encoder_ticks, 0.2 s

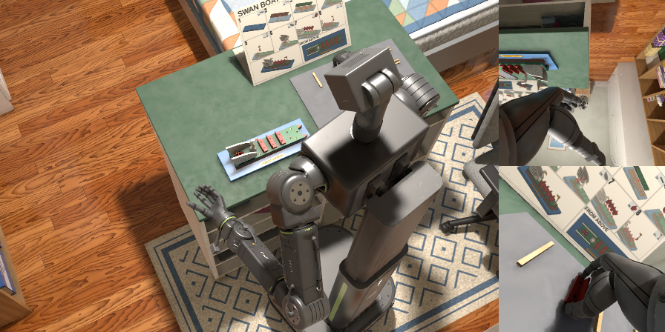R joints 7 32 -8 66 28 -36 9, 500 -421 21, 0 0 -100, 98 -20 0, 30, tips 13 8 105, 13 66 105, 6 37 57, -8 34 51, -17 33 46. L joints -52 21 12 126 -100 -3 -15, 338 347 238, 88 38 28, -46 52 72, 81, tips 13 10 103, 18 -89 104, 3 -90 105, -11 -90 102, -24 -88 86. Torso joints 916. Base. Camera -344 622 1866, 36 -26 -90, -63 -78 -3
2133,2413,1951,2804,2371,1634,2155,30,13,8,105,13,66,105,6,37,57,-8,34,51,-17,33,46,1456,2288,2186,3487,905,2011,1875,81,13,10,103,18,-89,104,3,-90,105,-11,-90,102,-24,-88,86,916,0,0,2048

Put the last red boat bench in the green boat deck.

2100,2442,1953,2881,2397,1615,2142,15,14,21,104,14,54,103,6,37,56,-9,34,50,-17,33,45,1455,2289,2185,3487,905,2010,1876,81,13,10,103,18,-89,104,3,-89,105,-11,-90,102,-24,-88,86,916,0,0,2048
